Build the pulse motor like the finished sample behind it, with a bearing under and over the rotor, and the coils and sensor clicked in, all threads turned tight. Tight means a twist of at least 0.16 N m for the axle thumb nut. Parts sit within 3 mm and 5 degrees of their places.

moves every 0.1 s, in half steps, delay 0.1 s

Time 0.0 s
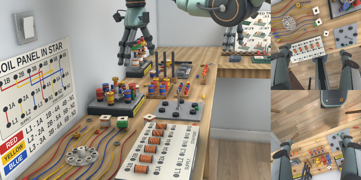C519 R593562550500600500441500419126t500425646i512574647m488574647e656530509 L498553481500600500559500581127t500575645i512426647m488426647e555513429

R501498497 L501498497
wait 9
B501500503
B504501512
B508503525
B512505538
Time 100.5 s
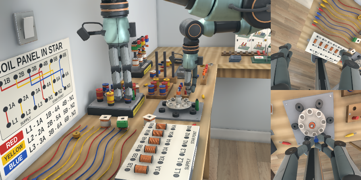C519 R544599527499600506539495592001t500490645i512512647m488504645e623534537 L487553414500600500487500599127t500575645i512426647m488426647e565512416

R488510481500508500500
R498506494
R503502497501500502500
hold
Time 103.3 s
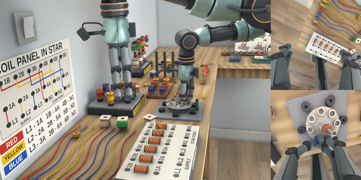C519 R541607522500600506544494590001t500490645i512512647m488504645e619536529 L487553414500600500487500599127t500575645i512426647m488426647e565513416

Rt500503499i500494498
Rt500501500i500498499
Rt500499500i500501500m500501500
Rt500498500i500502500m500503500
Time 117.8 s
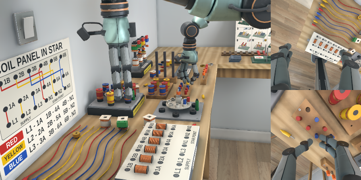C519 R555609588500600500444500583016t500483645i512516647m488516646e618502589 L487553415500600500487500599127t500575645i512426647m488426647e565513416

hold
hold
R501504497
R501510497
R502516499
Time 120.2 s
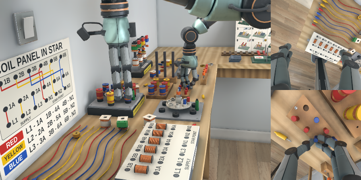C519 R554615589500600500444500583005t500488646i512512647m488506646e618508584 L487553415500600500487500599127t500575645i512426647m488426647e565513416

hold
R503496497t500505498
R503490497i500493498
R501480497500498500500m500499500
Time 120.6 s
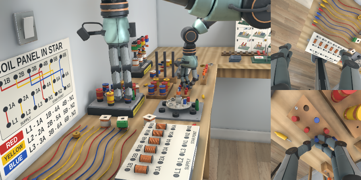C519 R555615588500600500444500583001t500491645i512513647m488504645e618508584 L487553415500600500487500599127t500575645i512426647m488426647e565513416

R501462491500492500500i500492497
R500446478501488502500
R494440459501482502500
R491442439501478502500
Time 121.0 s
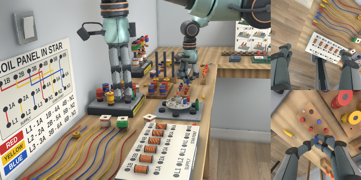C519 R554606585499600500439499579000t500491645i512512647m488504645e618501589 L487553415500600500487500599127t500575645i512426647m488426647e565513416

R487458419501476502500
R483474403501476504500
R482488395501476504500
R482494391501474504500
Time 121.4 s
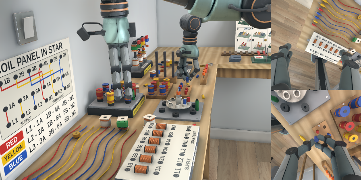C519 R550599568497600501426497567000t500491645i512512647m488504645e620501589 L487553415500600500487500599127t500575645i512426647m488426647e565513416

R480498392499474503500
R481500393499476503500
R484504407499478503500
R488508427501480502500
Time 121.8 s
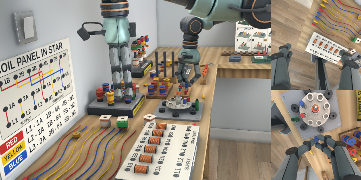C519 R546599545495600500415495553000t500491645i512512647m488504645e624521568 L487553415500600500487500599127t500575645i512426647m488426647e565513416

R492512454501484502500
R497512477501492502500
R501506491499496503500
hold
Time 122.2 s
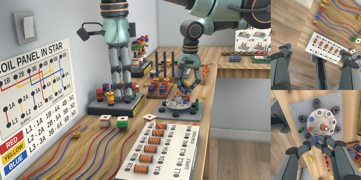C519 R544602537494600500411494544000t500491645i512512647m488504645e625529554 L487553414500600500486500599127t500575645i512426647m488426647e565512417

R503498501500500500500
R502498499
hold
hold
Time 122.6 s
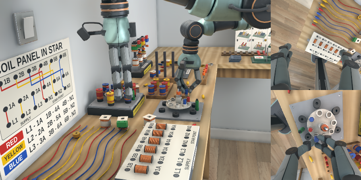C519 R544602537493600500410494544000t500491645i512512647m488504645e625529554 L487553415500600500487500599127t500575645i512426647m488426647e565513416

R503504501
R501510502
R501516502
R502518499
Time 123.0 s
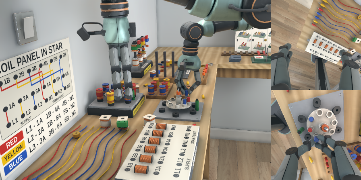C519 R544603537493600500410494544000t500491645i512512647m488504645e625529553 L487553415500600500487500599127t500575645i512426647m488426647e565513417

R504518499
R502514499
R502508499
Rt500503499i500491496
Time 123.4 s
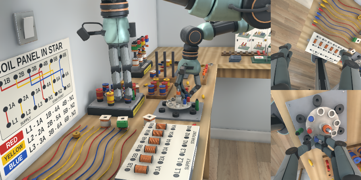C519 R544607537494600500410494544000t500491645i512512647m488504645e624530552 L487553415500600500487500599127t500575645i512426647m488426647e565513417

hold
hold
Rt500502499i500496499
Rt500501500i500501500
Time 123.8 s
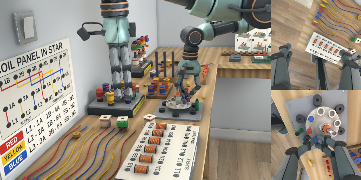C519 R544608537493600500410494544001t500490645i512512646m488504645e624530551 L487553415500600500487500599127t500575645i512426647m488426647e565513416

Rt500499500i500502500m500502500
Rt500498500i500503500m500503500
Rt500496500i500503500m500505500
Rt500495500i500504500m500508501
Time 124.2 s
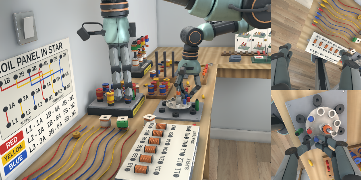C519 R544607537493600500410494544005t500488645i512515647m488505645e624530551 L487553415500600500487500599127t500575645i512426647m488426647e565513416

Ri500502500m500508501
Rt500497500i500500499m500507502
Ri500499500
Rm500503501
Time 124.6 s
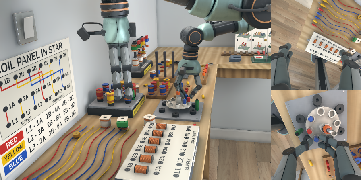C519 R544608537493600500410494544015t500484645i512517646m488514646e624530551 L487553415500600500487500599127t500575645i512426647m488426647e565513416

R502494499
R502486499500498500500
R503480507500494500500
R503474523502488499500
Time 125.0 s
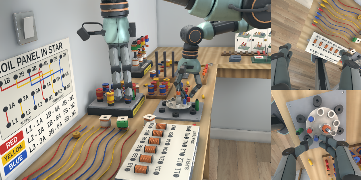C519 R544606537493600500410494543016t500483645i512516647m488516647e624530552 L487553415500600500487500599127t500575645i512426647m488426647e565513416

R503474546501480497500
R504482569501472497500
R503490587499470498500
R503494600499468498500
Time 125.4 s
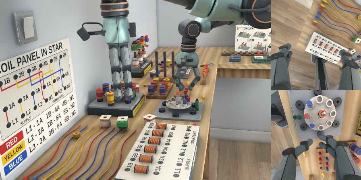C519 R545602549495600500404495528016t500483645i512516647m488516647e623524564 L487553415500600500487500599127t500575645i512426647m488426647e565513416

R504496606500466496500
R503498604501468497500
R503502604501468497500
R503508600501468497500
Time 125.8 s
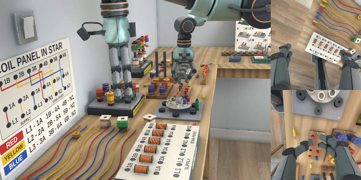C519 R545602571497600499400497504016t500483645i512516647m488516647e617509583 L487553415500600500487500599127t500575645i512426647m488426647e565513416

R503518589503468497500
R503528572504470499500
R504530548502476499500
R503524529502484499500
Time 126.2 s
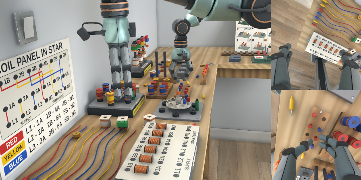C519 R545607589500600499402500482016t500483645i512516647m488516647e613505587 L487553415500600500487500599127t500575645i512426647m488426647e565513416

R503512512502492499500
hold
R502498499
hold
hold
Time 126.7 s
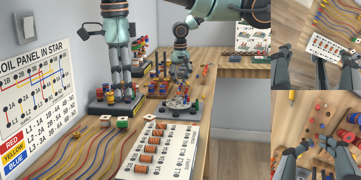C519 R545609592500600500403500476016t500483645i512516647m488516647e612508585 L487553415500600500486500599127t500575645i512426647m488426647e565513416

R501504497
R501512497501498502500
R501518497
R501520497
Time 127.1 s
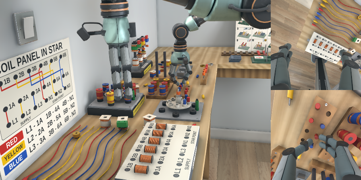C519 R545612592500600500403500476016t500483645i512516647m488516647e612509584 L487553415500600500487500599127t500575645i512426647m488426647e565513416

R502516499
R504510499
hold
R501498497
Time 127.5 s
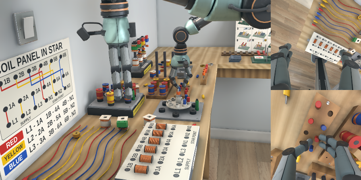C519 R545615592500600500403500476016t500483645i512516647m488516647e611512581 L487553415500600500487500599127t500575645i512426647m488426647e565513416

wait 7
Rt500505500i500495500m500495500
hold
Ri500494500m500495500
Rt500505500i500494500m500494500
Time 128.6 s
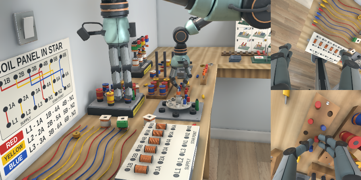C519 R545615592500600500403500476010t500486645i512513647m488513647e611512581 L487553415500600500487500599127t500575645i512426647m488426647e565513416

Rt500500501i500499500m500495500
Rt500499500m500494500
Rt500503499i500496498m500499499
Rt500507497i500493497m500498498
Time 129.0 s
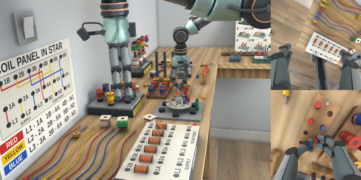C519 R545615592500600500403500476005t500487646i512512648m488507647e611512581 L487553415500600500487500599127t500575645i512426647m488426647e565513416

Ri500494498
Rt500504498
R501492497t500503499
R501486497m500501500
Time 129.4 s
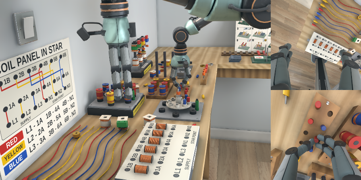C519 R545615592500600500403500476002t500490645i512512647m488505645e611512581 L487553415500600500487500599127t500575645i512426647m488426647e565513416

R502472495
R502456488
R497442471498498501500
R496440452496496501500
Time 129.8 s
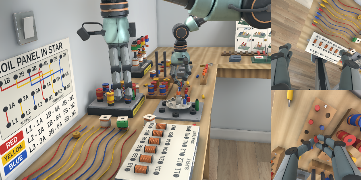C519 R545610591499600500403500476003t500489645i512511647m488506645e612508585 L487553415500600500487500599127t500575645i512426647m488426647e565513416

R493448429497496503500
R491464413497496503500
R489480401498496501500
R486490396498496501500
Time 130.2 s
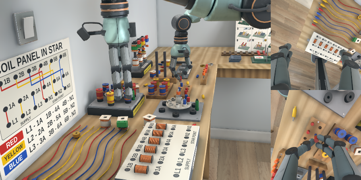C519 R543600577498600498404497473003t500489645i512511647m488506645e614503588 L487553415500600500487500599127t500575645i512426647m488426647e565513416

R486496394497496503500
R486498396497496503500
R487502404497496503500
R491508418498496501500
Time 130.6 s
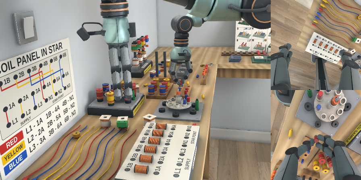C519 R540599555496600497405495470003t500489645i512511647m488506645e617518574 L487553415500600500487500599127t500575645i512426647m488426647e565513416

R494512442498496501500
R497512467
R500508485
hold
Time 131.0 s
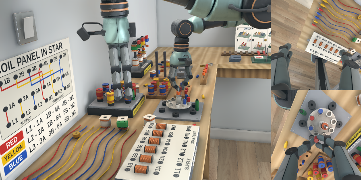C519 R538601542496600495405494468003t500489645i512511647m488506645e617527561 L487553414500600500486500599127t500575645i512426647m488426647e565513416

hold
hold
hold
R504504499501500502500
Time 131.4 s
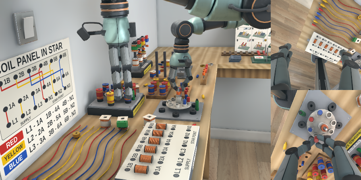C519 R538602542496600495405494468003t500489645i512511647m488506645e617528560 L487553415500600500487500599127t500575645i512426647m488426647e565513417

R502510499
R502516499
R501518497
R501516497
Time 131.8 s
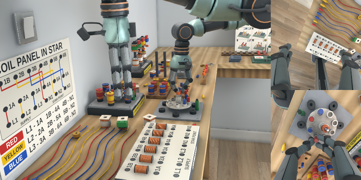C519 R538605542495600495406494468003t500489645i512511647m488506645e617528559 L487553415500600500487500599127t500575645i512426647m488426647e565513417

R502512499
R502508499
hold
hold
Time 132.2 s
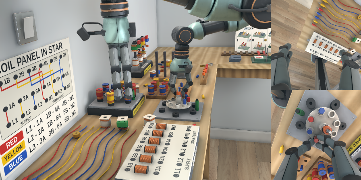C519 R538607542495600495406494468003t500489645i512511647m488506645e617529557 L487553415500600500487500599127t500575645i512426647m488426647e565513416

hold
Rt500502499i500497499
R502496499t500501500i500499500
Rt500498500i500502500m500502500
Rt500497500i500503500m500503500
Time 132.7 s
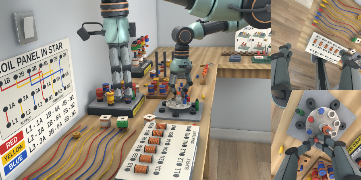C519 R538607542495600495406494468003t500489645i512512648m488506645e617529557 L487553415500600500487500599127t500575645i512426647m488426647e565513416

Rt500496499i500504499m500505500
Rt500496500m500506501
Rm500506501
Rm500505501
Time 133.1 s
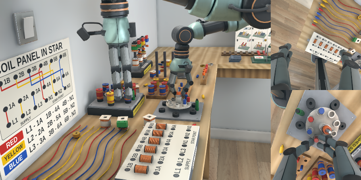C519 R538607542495600495406494468011t500485645i512515647m488510645e617529557 L487553415500600500487500599127t500575645i512426647m488426647e565513416

R502494499t500499500
R504486499500498500500
R504476505500494500500
R503466514502488499500
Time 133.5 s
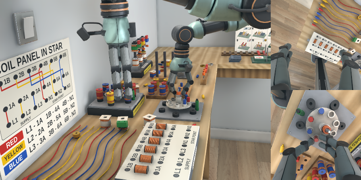C519 R538606542495600495406494467015t500483645i512516647m488515646e617529558 L487553415500600500487500599127t500575645i512426647m488426647e565513416

R505462535502480499500
R507468560502474499500
R508482581503472497500
R511494597503472497500
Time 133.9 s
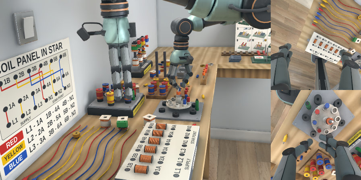C519 R538599549496600496411495455016t500483645i512516647m488515646e617523568 L487553414500600500487500599127t500575645i512426647m488426647e565513416

R514508604504470499500
R513520603504470499500
R510532591504472499500
R508538574504474499500
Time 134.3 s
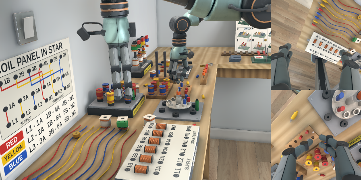C519 R540601570499600498423498437016t500483645i512516647m488515646e614511582 L487553415500600500487500599127t500575645i512426647m488426647e565513416

R507534549504480500500
R507526527503486501500
R504514511502490499500
R503504503502496499500
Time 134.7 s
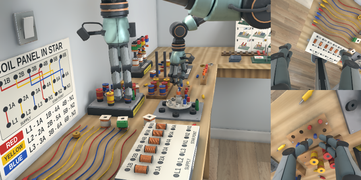C519 R541609583499600499433499426016t500483645i512516647m488515646e612512582 L487553415500600500487500599127t500575645i512426647m488426647e565513416

hold
hold
hold
R501504497
R501512497
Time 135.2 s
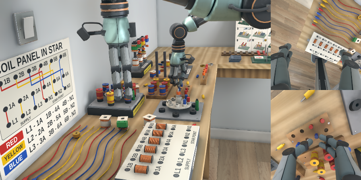C519 R542610583500600500434500424016t500483645i512516647m488515646e612512581 L487553415500600500486500599127t500575645i512426647m488426647e565513416

R501516497
R500518500
R502516499
R503510497
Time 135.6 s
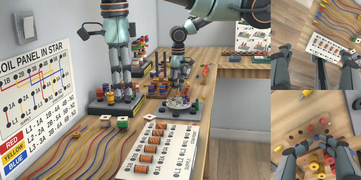C519 R541613583500600500434500425016t500483645i512516647m488515646e611515578 L487553415500600500487500599127t500575645i512426647m488426647e565513416

R501504497
hold
R502498499
hold
